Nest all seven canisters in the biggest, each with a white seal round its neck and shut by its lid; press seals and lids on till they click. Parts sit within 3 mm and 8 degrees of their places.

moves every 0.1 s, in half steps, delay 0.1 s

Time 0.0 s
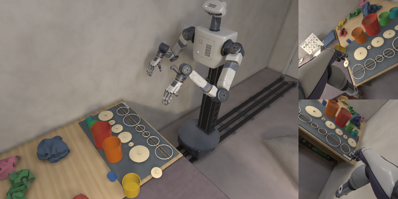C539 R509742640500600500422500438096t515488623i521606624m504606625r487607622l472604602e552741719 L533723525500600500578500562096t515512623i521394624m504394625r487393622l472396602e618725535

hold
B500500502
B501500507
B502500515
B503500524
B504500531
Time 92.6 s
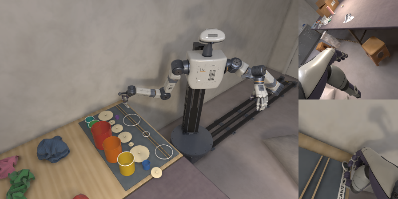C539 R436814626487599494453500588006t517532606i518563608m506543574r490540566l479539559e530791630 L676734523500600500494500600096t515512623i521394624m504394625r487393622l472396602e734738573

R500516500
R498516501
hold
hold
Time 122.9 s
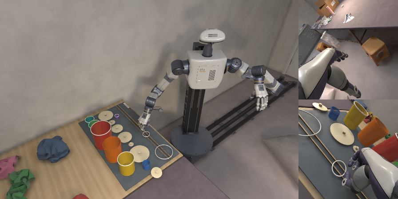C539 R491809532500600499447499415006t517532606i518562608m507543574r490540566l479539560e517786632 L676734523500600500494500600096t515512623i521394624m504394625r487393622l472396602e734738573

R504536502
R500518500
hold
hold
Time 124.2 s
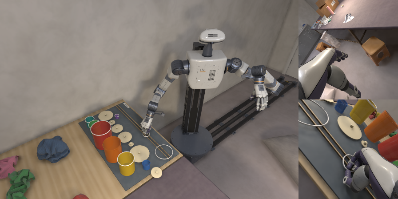C539 R492816533499600500447500415000t517535606i519552608m507543574r490540566l479539560e519787634 L676734523500600500494500600096t515512623i521394624m504394625r487393622l472396602e734738573

Ri500499500
Rt500504500m500500501
Rt501500500
R500498500t501502498i501497498m500500499r500500499l500500499
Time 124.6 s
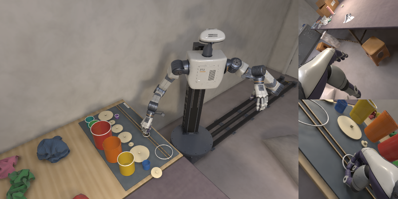C539 R492816533499600500447500415000t517538607i519552608m506543574r490540566l479539560e519787634 L676734523500600500494500600096t515512623i521394624m504394625r487393622l472396602e734738573

R500488500t501504497i501495497m500500497r500500497l500500497
R500478497
R500476490m500500497r500500497l501500497
R500480483m500500497r500500497
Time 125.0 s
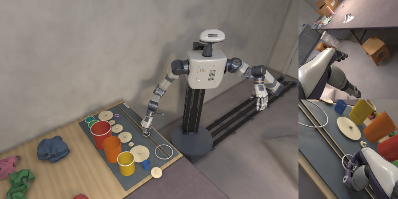C539 R492814533499600500447499415000t518538606i519551608m506543572r490540563l479539557e519786633 L676734523500600500494500600096t515512623i521394624m504394625r487393622l472396602e734738573

Rm500500497l501501498
Rm500500497r500500497l500500498
R500500500
Rm500500497r500501497l500500498
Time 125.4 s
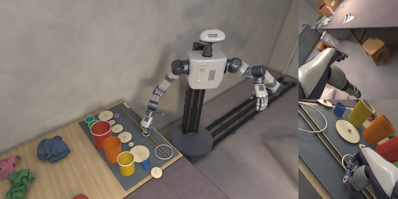C539 R492811531499600500447500415000t518538606i519551608m506543568r490540560l479540554e517787630 L676734523500600500494500600096t515512623i521394624m504394625r487393622l472396602e734738573

hold
R501496492
R501488477m500501498r500501499l500501499
R501480453502498499500
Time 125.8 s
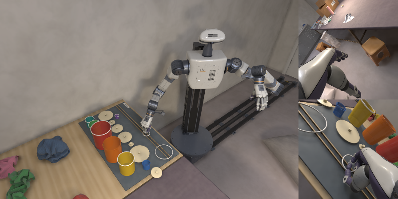C539 R493811530500600500447500415000t518538606i519551608m507543565r490541557l479540553e516787628 L676734523500600500494500600096t515512623i521394624m504394625r487393622l472396602e734738573

R501476426503496498500
R501474406502494496500r499502499l500501499
R502474393502492496500
R502474390502492496500
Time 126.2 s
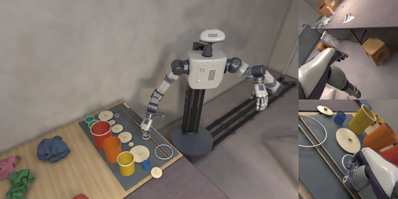C539 R493806514502600501450502413000t518538606i519551608m507544564r490542556l478541551e511786609 L676734523500600500494500600096t515512623i521394624m504394625r487393622l472396602e734738573

R501476388504490495500
R502480390503490493500
R501482391501490494500
R502484390501492494500
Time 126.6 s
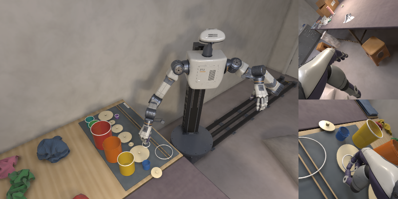C539 R493801492505600504456506410000t518538606i519551608m507544564r490543556l478542551e508781586 L676734523500600500494500600096t515512623i521394624m504394625r487393622l472396602e734738573

R503484387502492496500
R504490392502492496500
R502500403500494497500
R501508423499496498500
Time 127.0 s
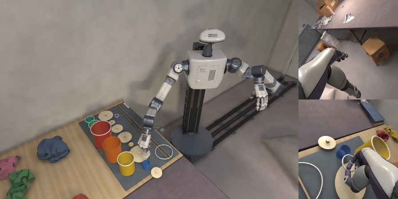C539 R493799470508599507462510408000t518538606i519551608m507544564r490543556l478542551e510772565 L676734523500600500494500600096t515512623i521394624m504394625r487393622l472396602e734738573

R503516449
R501518474
R500512490
hold
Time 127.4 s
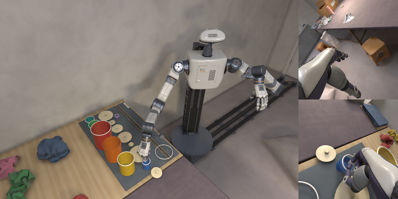C539 R493801460509599507463510408000t518538606i519551608m507544564r490543556l478542551e513768559 L676734523500600500494500600096t515512623i521394624m504394625r487393622l472396602e734738573

R501502502500500500500
hold
hold
R500506500
R500512500
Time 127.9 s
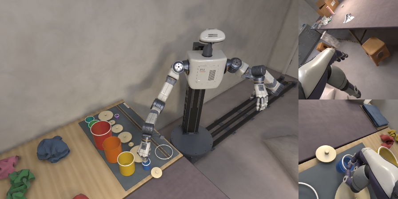C539 R493802460509599507463509408000t518538606i519551608m507544564r490543556l478542551e513769559 L676734523500600500494500600096t515512623i521394624m504394625r487393622l472396602e734738573

R501514502
R501512502
R501508502
R501504502
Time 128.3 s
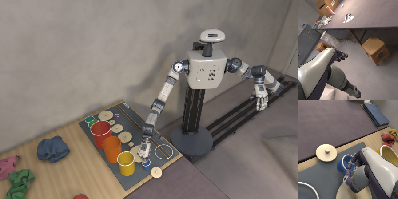C539 R493804460509599507463510408000t518538606i519551608m507544564r490543556l478542551e513769559 L676734523500600500494500600096t515512623i521394624m504394625r487393622l472396602e734738573

hold
R501500502
hold
hold
hold
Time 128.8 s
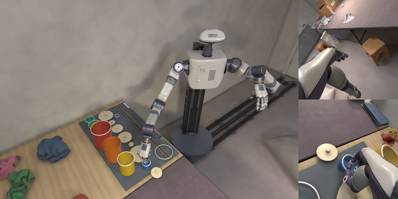C539 R494805461509599507463509408000t518538606i519551608m507544564r490543556l478542551e513770560 L676734523500600500494500600096t515512623i521394624m504394625r487393622l472396602e734738573

Rt500502499i500498499
Rt500499500i500499500
Rt500498500i500502500
Rt500495501i499505500
Rt500493501i499511500m500499503r500499502l500499501
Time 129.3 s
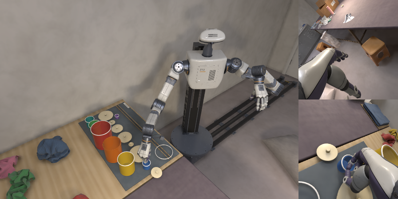C539 R494805461509599507463510408000t518535606i519553608m507544564r490543556l478542551e513770560 L676734523500600500494500600096t515512623i521394624m504394625r487393622l472396602e734738573

Rt500497500m500499505r500500504l500499503
Rm500500506r500499504
Rm500500506r501497504l501499505
Rm500500505r500497504l501499504
